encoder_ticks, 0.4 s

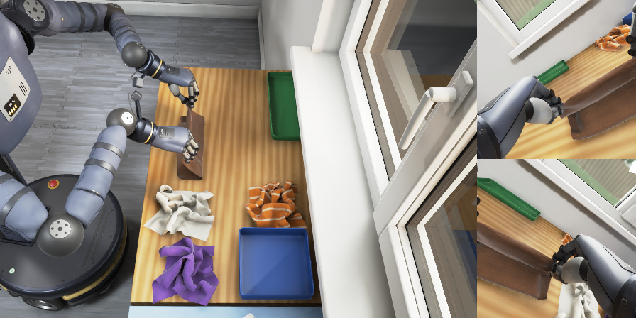R joints 70 22 -82 110 21 -79 80, 554 33 856, 26 14 -96, 95 15 28, 0, tips 15 48 121, 22 58 126, 4 57 125, -12 51 122, -27 53 109. L joints 36 53 -45 130 19 -80 68, 524 217 856, 29 -6 -95, -95 -15 -28, 0, tips 15 -42 124, 22 -51 126, 3 -47 125, -12 -47 122, -27 -49 109. Torso joints 592. Base. Camera 755 -698 1846, -4 59 -80, 99 14 5
2839,2301,1113,3300,2291,1154,2964,0,15,48,121,22,58,126,4,57,125,-12,51,122,-27,53,109,2458,2654,1541,3528,2260,1138,2821,0,15,-42,124,22,-51,126,3,-47,125,-12,-47,122,-27,-49,109,592,0,0,2048

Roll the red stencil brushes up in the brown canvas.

2803,2317,1092,3366,2229,1118,2998,0,19,75,105,19,35,116,5,47,120,-12,51,122,-27,53,109,2393,2674,1529,3586,2188,1137,2866,0,21,-80,102,19,-28,114,5,-37,119,-12,-48,122,-27,-49,109,592,0,0,2048
